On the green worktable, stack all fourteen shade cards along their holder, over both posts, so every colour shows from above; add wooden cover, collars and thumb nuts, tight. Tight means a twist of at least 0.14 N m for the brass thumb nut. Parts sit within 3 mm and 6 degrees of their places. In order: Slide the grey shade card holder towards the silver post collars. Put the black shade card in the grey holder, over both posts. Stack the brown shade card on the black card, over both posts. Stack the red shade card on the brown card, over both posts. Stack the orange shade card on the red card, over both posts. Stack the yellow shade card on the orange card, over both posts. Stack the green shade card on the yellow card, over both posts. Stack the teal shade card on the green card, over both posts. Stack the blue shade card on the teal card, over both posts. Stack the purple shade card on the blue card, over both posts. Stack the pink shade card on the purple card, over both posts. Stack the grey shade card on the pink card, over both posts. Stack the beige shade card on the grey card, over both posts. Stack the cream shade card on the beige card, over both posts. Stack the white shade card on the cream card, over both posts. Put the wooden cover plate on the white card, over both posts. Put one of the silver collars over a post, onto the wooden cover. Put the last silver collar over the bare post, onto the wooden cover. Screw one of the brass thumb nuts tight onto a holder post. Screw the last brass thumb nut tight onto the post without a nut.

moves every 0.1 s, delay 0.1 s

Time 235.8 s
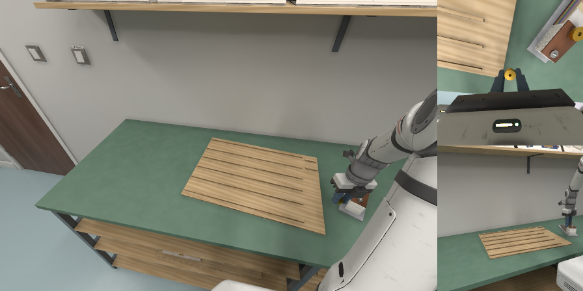C541 R611650346499600500600501502024e568528289

R549503511500491499500
R542504510500493499500
R531504508500495499500
R520503505500497499500
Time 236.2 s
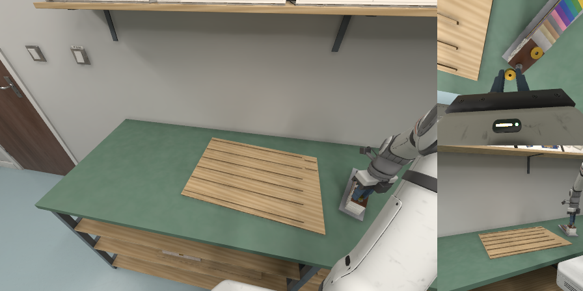C541 R631651351500600500599500514024e579535295

R509501502
hold
R500500500
hold
hold
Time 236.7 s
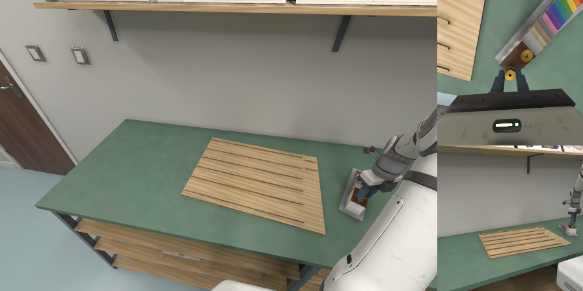C541 R634652352500600500599500516024e583537297

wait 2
R500500500
R500501500
R500503500
R500504500
R500503500
R500503500
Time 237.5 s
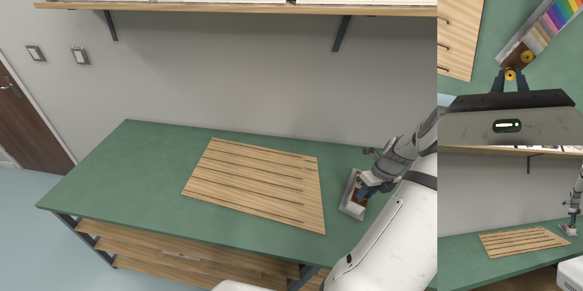C541 R634653352500600500599500516024e583537297

R499503500
R499504500
hold
R500501500
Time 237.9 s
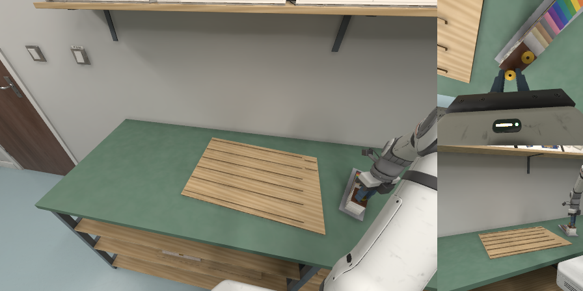C541 R634655352501600499599500516024e583538298

hold
hold
R500500500501513500500
R500500500501527501500
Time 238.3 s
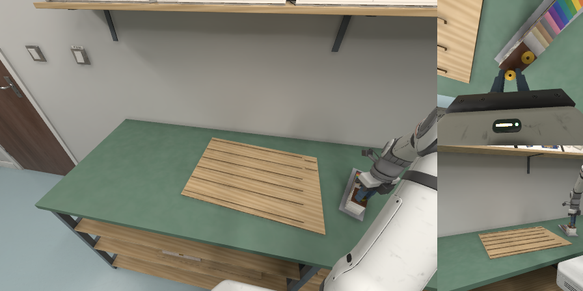C541 R634655352500600500599500514024e584538298

R500500500500541501500
R500500500500550500500
R500500500500555500500
R500500500500556501500
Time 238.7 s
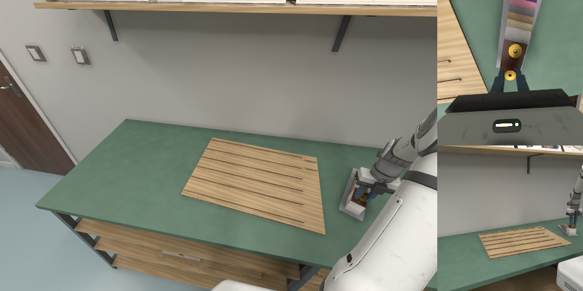C541 R634655352500600500588500452024e584538298

R500500500500556501500
R500500500500556500500
R500500500500557500500
R500500500500556501500
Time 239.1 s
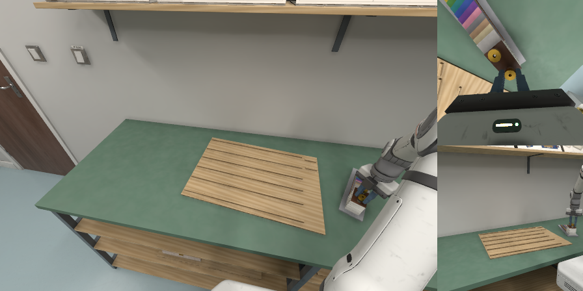C541 R634655352500600500523500403024e584538298

R500500500500556501500
R500500500500556500500
R500500500500556500500
R500500500500556500500
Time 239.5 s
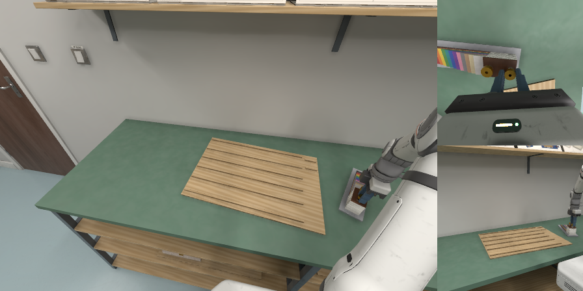C541 R634655352500600500444500417024e584538298

R500500500500556500500
R500500500500556500500
R500500500500557500500
R500500500500555501500
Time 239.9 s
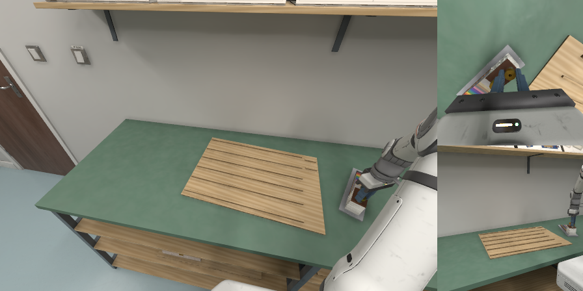C541 R634655352500600500401500486024e584538298

R500500500500546501500
R500500500500534500514
R500500500500519500509
R500500500500507500500
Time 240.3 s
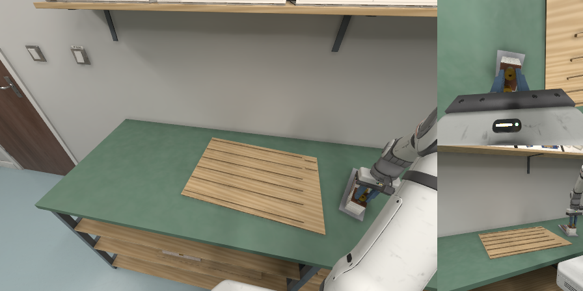C541 R634655352500600500411500545024e584538298

hold
hold
hold
R500500500500487500500
R500500500500472500500
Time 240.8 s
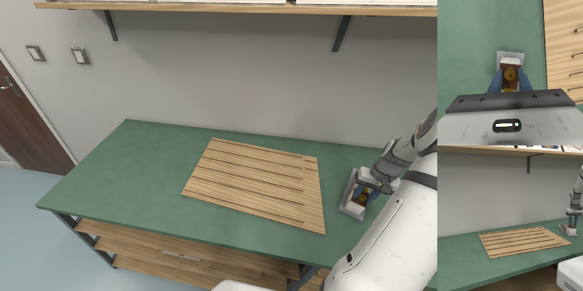C541 R634655352500600500412500548033e584538298

R500499500500459500500
R500499500500449500500
R500500500500445500500
R499500500500444500500
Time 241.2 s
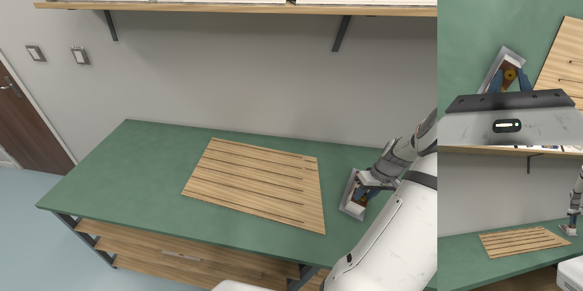C541 R634655352500600500400500493033e584538298

R500500500500443500500
R500500499500443500500
R500500499500444500500
R500500500500444500500
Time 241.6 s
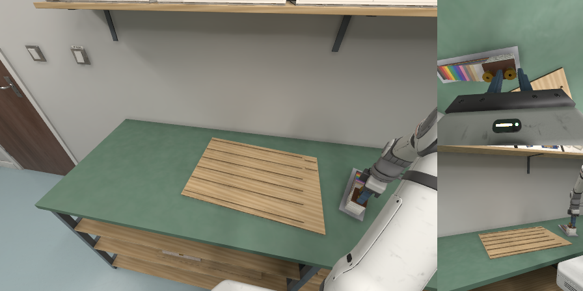C541 R634655352500600500439500421033e584538298

R500499500500443500500
R500500500500443500500
R500500500501444500500
R500500500500444500500
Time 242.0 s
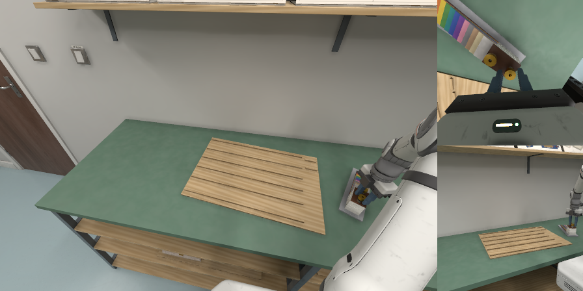C541 R634655352500600500518500402033e584538298

R500499500500443499500
R500500500500443499500
R500500499500444500500
R500500500500444500500
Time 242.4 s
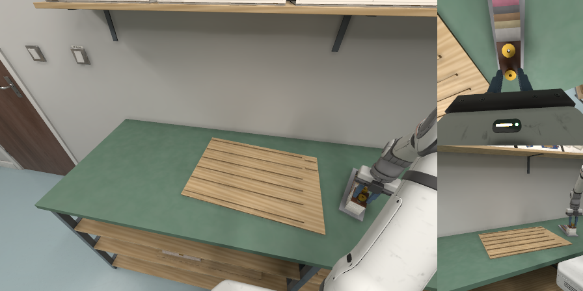C541 R634655352500600500585500447033e584538298

R500500500500443500500
R500500500500443500500
R500500500500444499500
R500500500500444499500
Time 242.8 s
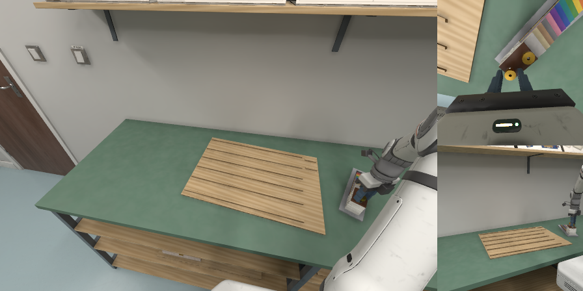C541 R634655352500600500596500528033e584538298

R499499500500443500500
R500499500500443500500
R500500499500444500500
R500500499500446500500
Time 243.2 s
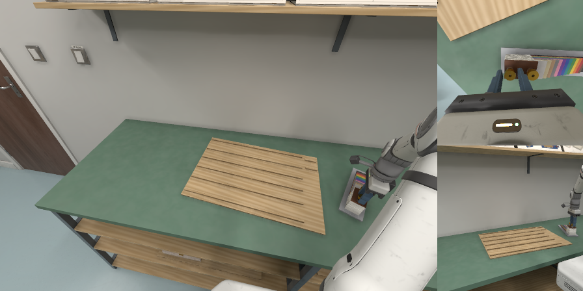C541 R634655352500600500543500590033e584538298

R500500500501454500500
R500500500501465500500
R500500500500481500500
hold
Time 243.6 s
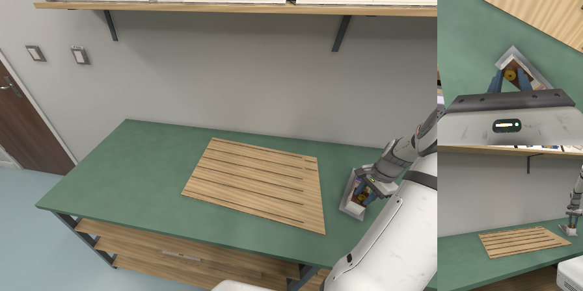C541 R634655352500600500477500597033e584538298

R500500500500499500500
hold
hold
R500499500500500500479
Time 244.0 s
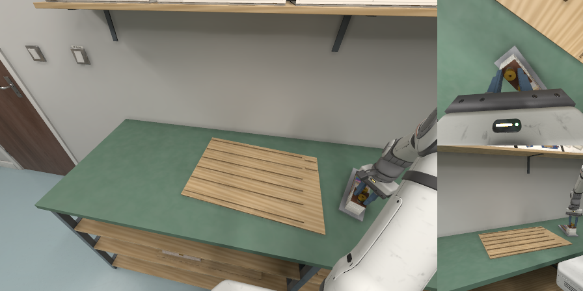C541 R634655352500600500471500596033e584538298

hold
hold
R500500500
hold
hold
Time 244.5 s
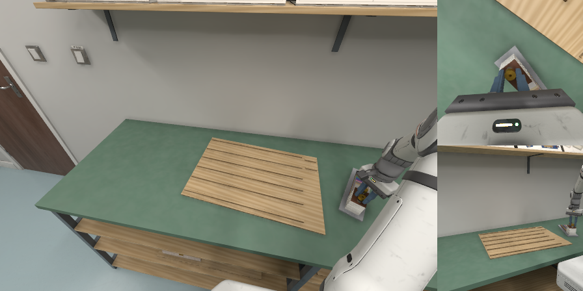C541 R634655352500600500471500596024e584538298

R500500500500502500500
R500500500500512500500
R500500500500525500500
R500500500500538500500
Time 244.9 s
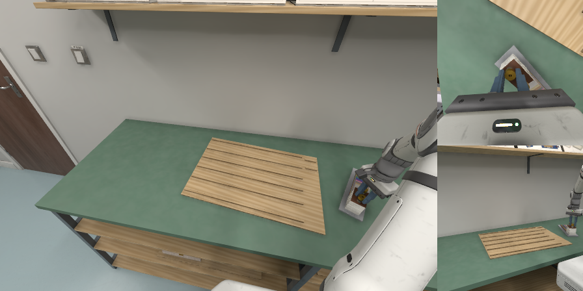C541 R634655352500600500483500599024e584538298

R500500500500547500500
R500500500500552500500
R500500500500553500500
R500500500500553500500
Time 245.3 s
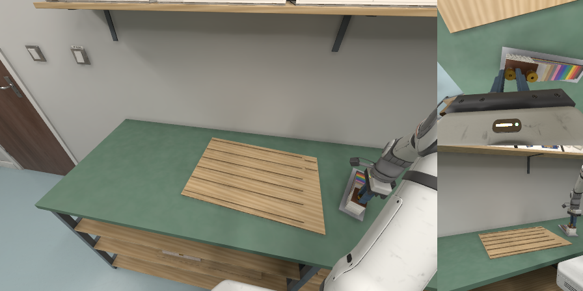C541 R634655352500600500551500586024e584538298

R500500500500553501500
R500500500500552501500
R500500499500552501500
R500500499500553501500
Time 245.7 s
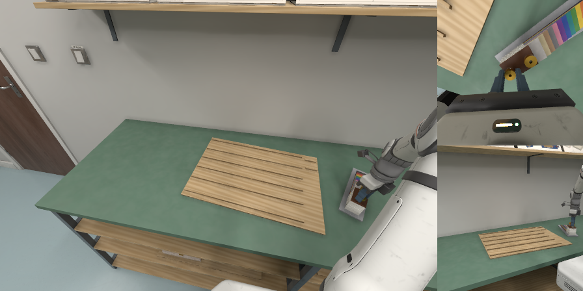C541 R634655352500600500597500526024e584538298

R500500499500553501500
R500500499500553501500
R499500499500553501500
R499500499500553501500
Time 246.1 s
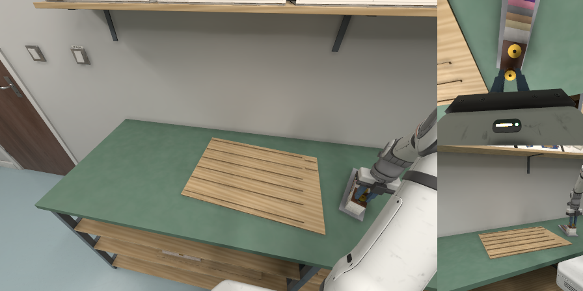C541 R634655352501600500587500450024e584538297

R499500500500553501500
R499500500500552501500
R499500500500552501500
R499500500500553501500
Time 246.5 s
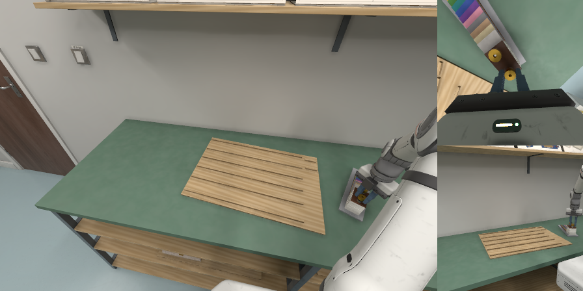C541 R634655352501600500527500404024e584538298

R499500500500553501500
R499500500501553501500
R499500500501553500500
R499500500500553500500
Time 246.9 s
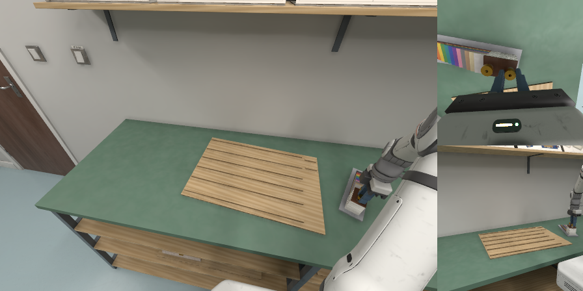C541 R634655352500600500450500413024e584538298

R499500500500553501500
R499500500500552501500
R499499500500552500500
R499499500500553500500
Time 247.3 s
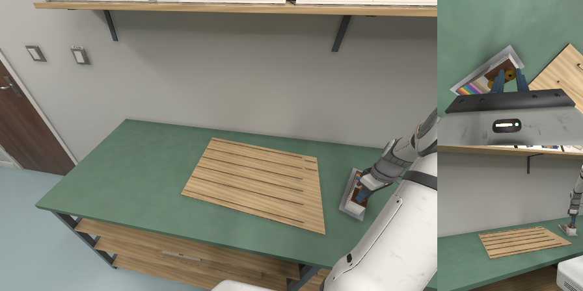C541 R634655352500600500404500473024e584538298

R499499500500552501500
R500499500500543501500
R500499500500532500515
R500499500500518500509
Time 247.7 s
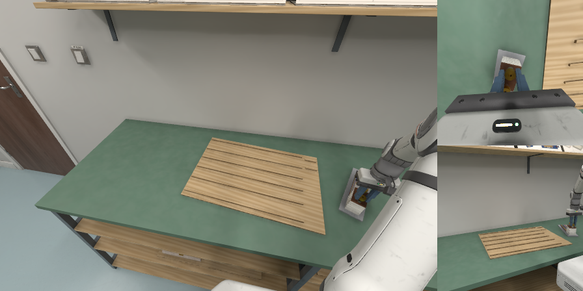C541 R634655351500600500408500540024e584538298

hold
hold
R500500500
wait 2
R500500500500487500500
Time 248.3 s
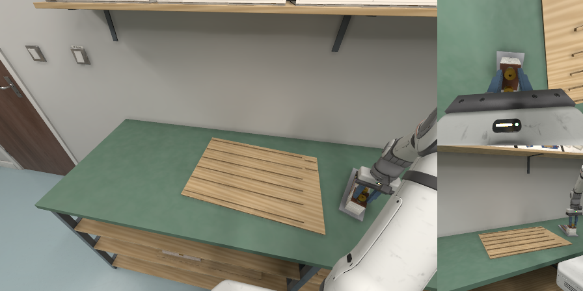C541 R634655352500600500413500549033e584538298

R500500500500473500500
R500500500500459500500
R500500500500449500500
R500500500500444500500
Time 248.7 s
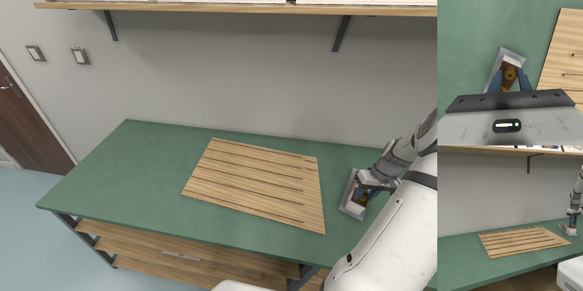C541 R634655352500600500400500506033e584538298

R500500500500444500500
R499500500501444500500
R499500500501443500500
R500500499500443500500
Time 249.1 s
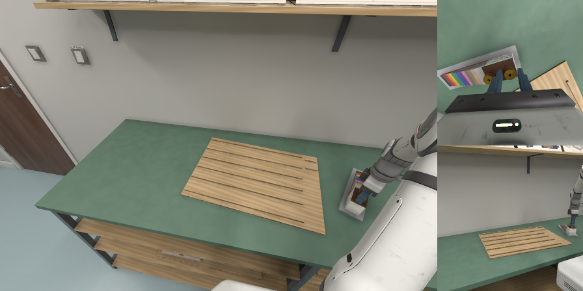C541 R634655352500600500429500430033e584538298

R501500500500444499500
R501500500500444499500
R500499500500443500500
R499499500500443500500
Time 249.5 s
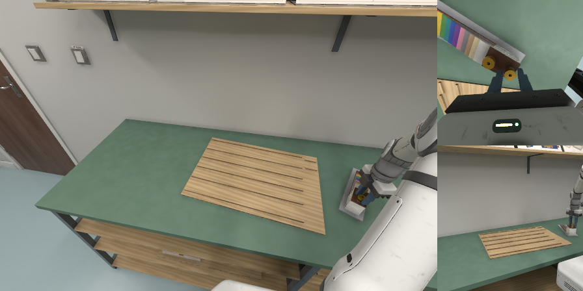C541 R634655352500600500505500400033e584538298

R500500500500444500500
R500500500500444500500
R500500500500443499500
R500500499500443499500
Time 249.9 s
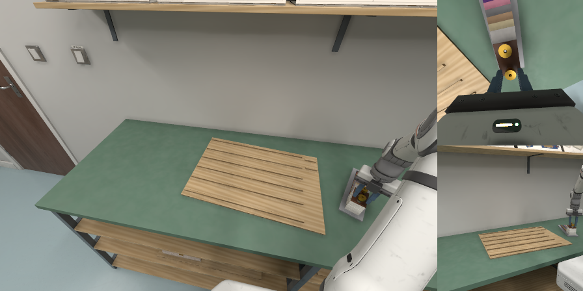C541 R634655352500600500578500437033e584538298

R500500499500444500500
R500500500500444500500
R500500500500443500500
R500500500500443499500
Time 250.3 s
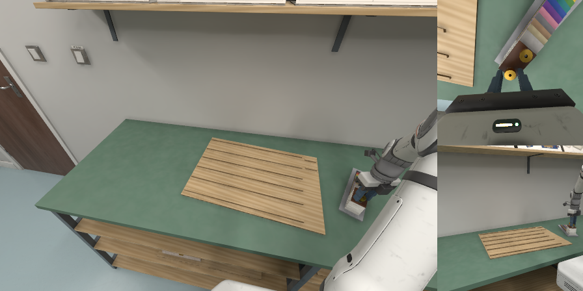C541 R634655352500600500599500516033e584538298

R500500500500444499500
R500500500500444500500
R500500500500444500500
R500500500500443500500
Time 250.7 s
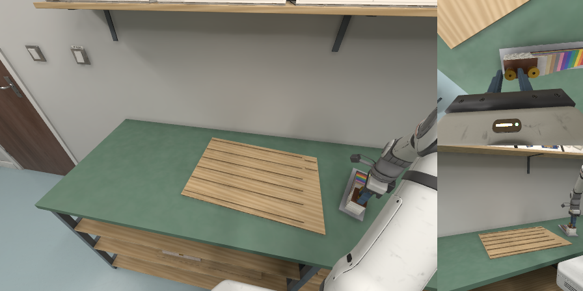C541 R634655352500600500554500584033e584538298

R500500500500445500500
R500500500500454500500
R500500499501466500500
R500500500501481500500
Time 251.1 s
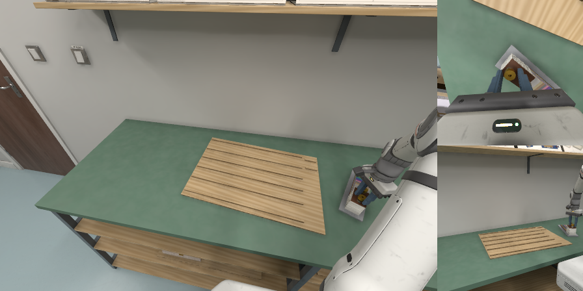C541 R634655352500600500484500599033e584538298

R500499500
hold
hold
R500500500500500500479
hold
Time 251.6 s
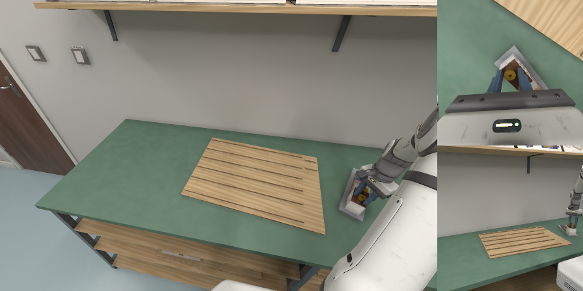C541 R634655352500600500474500596033e584538298

hold
hold
hold
hold
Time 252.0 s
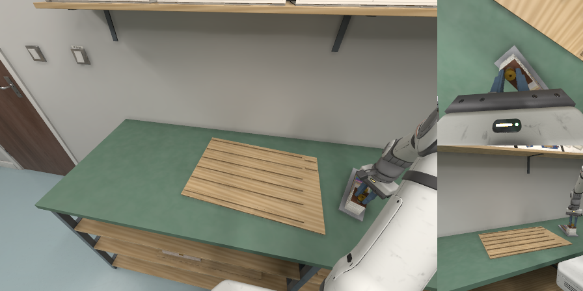C541 R634655352500600500473500596024e584538298

R500500500500502500500
R500500500500512500500
R500500500500524500500
R500500500500537500500
R500500500500547500500
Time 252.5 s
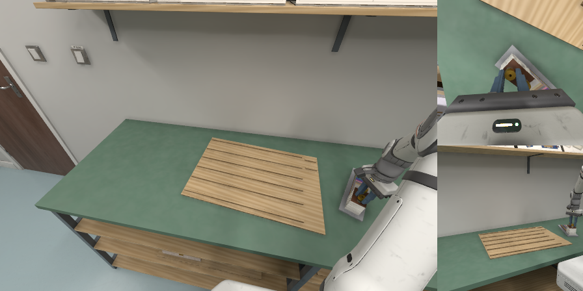C541 R634655352500600500491500600024e584538298

R500500500500552500500
R500500500500553500500
R500500500500552501500
R500500500500552501500
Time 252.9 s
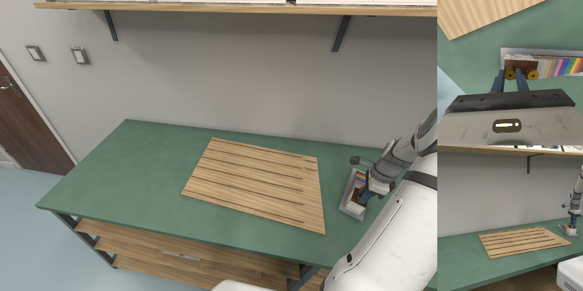C541 R634655352500600500560499580024e584538298

R500500500500553501500
R500500500500553501500
R500500500500552501500
R500499500499552501500
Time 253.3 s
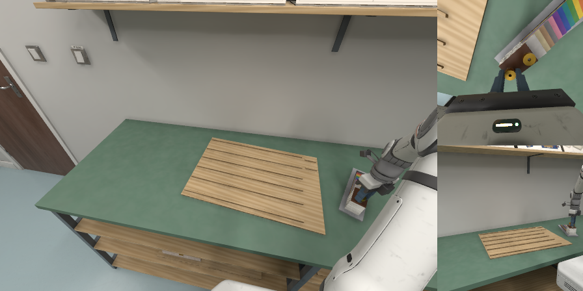C541 R634655352500600501599500515024e584538298

R500499500500553501500
R500499500500553500500
R500499500500552500500
R500499500500552501500
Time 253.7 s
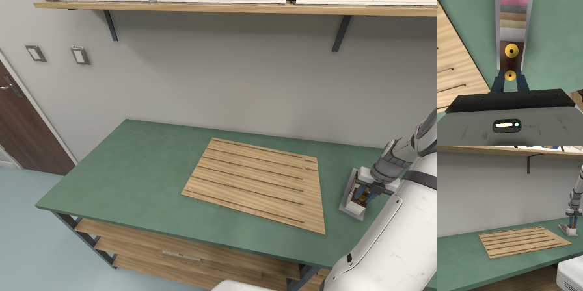C541 R634655352500600500581500441024e584538298

R500499500500553501500
R500499500500553500500
R500499500500552500500
R500499500500552500500
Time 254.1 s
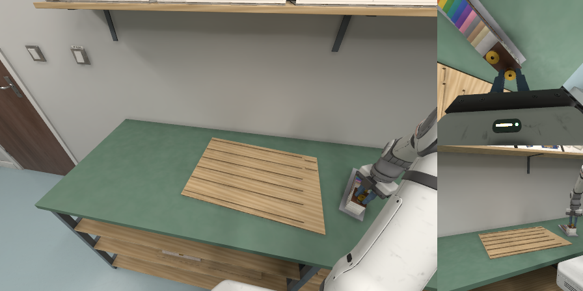C541 R634655352500600500516500401024e584538298

R500499500500553500500
R500499500500553500500
R500499500500552500500
R500499500500552500500
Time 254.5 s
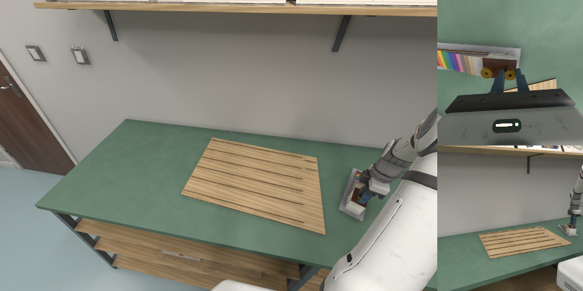C541 R634655352500600500442500419024e584538298

R500499500500553500500
R500499500500553500500
R500499500500552500500
R500499500500551500500
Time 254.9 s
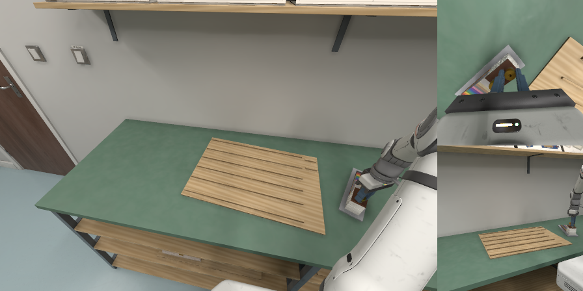C541 R634655352500600500401500483024e584538298

R500499500500543500500
R500499500500532500514
R500499500500518500509
hold
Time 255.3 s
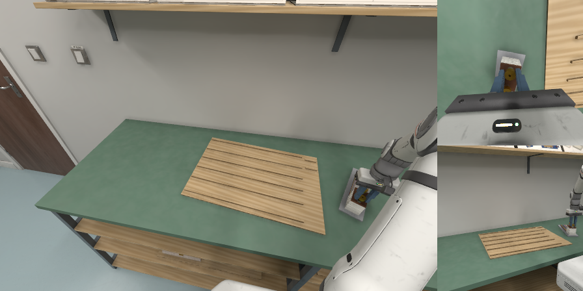C541 R634655352500600500410500544024e584538298

hold
hold
hold
R499500500500487500500
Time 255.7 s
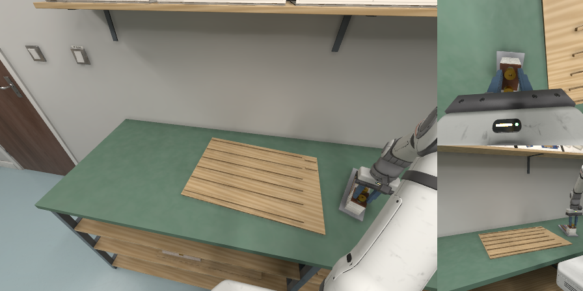C541 R634655352500600500413500549033e584538298

R499500500500472500500
R500500500500459500500
R500500500500449500500
R500500499500445500500
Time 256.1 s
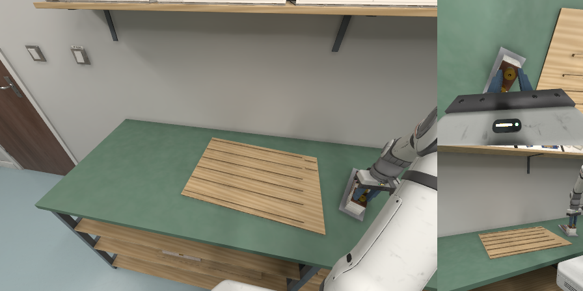C541 R634655352500600500400500505033e584538298

R500500499500444500500
R500500500500443500500
R500500500500443500500
R500500500500444500500
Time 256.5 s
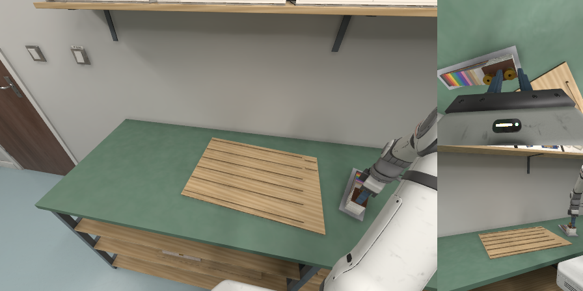C541 R634655352500600500429500429033e584538298

R500499500500444500500
R500499500500443500500
R500500500500443500500
R500500500500444500500
